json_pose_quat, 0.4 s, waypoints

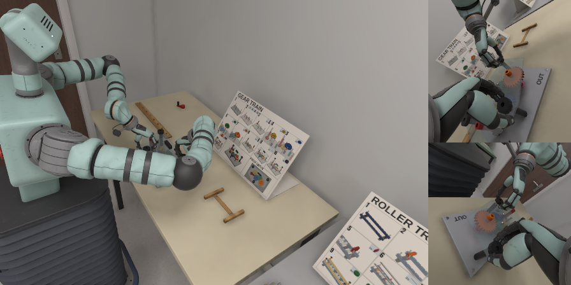R 482 -108 94, 0 0 -100, -29 96 0, 22, tips 12 22 104, 19 57 105, 4 56 105. L 375 10 98, 0 0 -100, -91 41 0, 38, tips 12 -14 105, 20 -65 105, 5 -64 105. Base. Camera 48 -869 807, 50 64 -59, 82 -57 7
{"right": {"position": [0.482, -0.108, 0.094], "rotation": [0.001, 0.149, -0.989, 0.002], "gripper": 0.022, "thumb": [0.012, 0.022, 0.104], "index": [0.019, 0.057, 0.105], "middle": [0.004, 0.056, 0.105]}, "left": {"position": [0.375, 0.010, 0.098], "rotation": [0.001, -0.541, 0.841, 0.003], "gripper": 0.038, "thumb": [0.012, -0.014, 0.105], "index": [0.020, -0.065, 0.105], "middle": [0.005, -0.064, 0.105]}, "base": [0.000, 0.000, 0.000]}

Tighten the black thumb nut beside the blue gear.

{"right": {"position": [0.481, -0.108, 0.095], "rotation": [0.002, 0.026, -1.000, 0.002], "gripper": 0.005, "thumb": [0.023, 0.047, 0.095], "index": [0.018, 0.045, 0.102], "middle": [0.004, 0.044, 0.100]}, "left": {"position": [0.373, 0.010, 0.099], "gripper": 0.027, "thumb": [0.013, -0.018, 0.105], "index": [0.020, -0.062, 0.105], "middle": [0.005, -0.062, 0.105]}}
